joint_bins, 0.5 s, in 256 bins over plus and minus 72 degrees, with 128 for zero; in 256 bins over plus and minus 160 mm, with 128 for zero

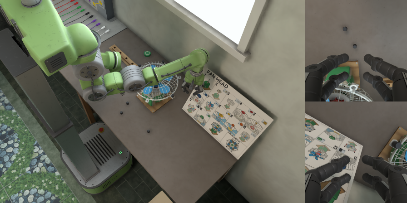R joints 25 -2 78 29 131 133 -15, 507 -395 219, 0 1 -100, -52 85 0, 20, tips 19 -18 146, 18 18 147, -18 19 147, -18 -18 147. L joints -65 -37 83 60 41 -129 14, 257 -118 170, 11 -1 -99, 10 99 1, 26, tips 19 21 146, 18 -21 147, -18 -21 146, -18 21 147. Torso joints 832. Base. Camera -165 -854 1350, 35 40 -84, 75 -66 0

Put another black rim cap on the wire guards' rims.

128 128 128 128 128 128 128 41 128 128 128 128 128 128 128 128 128 128 128 128 126 137 103 125 111 158 109 52 128 128 128 128 128 128 128 128 128 128 128 128 128 128 128 128
